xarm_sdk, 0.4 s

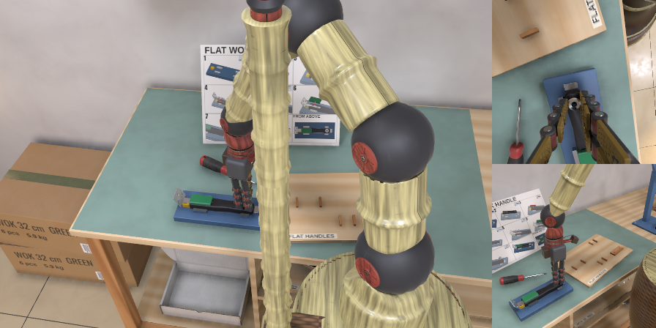R 384 325 64, 0 0 -100, -98 21 0, 20. Camera -504 127 1080, 70 15 -70, 15 -99 -6
arm.set_servo_cartesian([384.1, 325.2, 63.7, -179.8, 0.1, -102.1])
arm.set_gripper_position(127)

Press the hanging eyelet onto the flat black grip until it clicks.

arm.set_servo_cartesian([384.3, 325.1, 56.9, -179.8, 0.2, -102.1])
arm.set_gripper_position(59)
